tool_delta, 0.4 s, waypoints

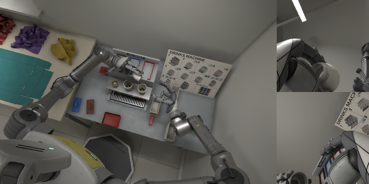R 102 878 323, -82 -15 55, 48 34 81, 78, tips 11 4 134, 26 98 136, 7 98 136, -11 44 71. L 2 851 393, 82 18 -55, -15 98 10, 51, tips 13 -18 134, 26 -86 136, 7 -85 135, -11 -46 60. Base. Camera 1271, 0 94 33, 100 0 0

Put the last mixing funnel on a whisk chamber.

R504499509502504500501t500500500i500500500m500500500r500500499 L500500500500500500486t500486498i499507498m500507499r500500500 B500500500
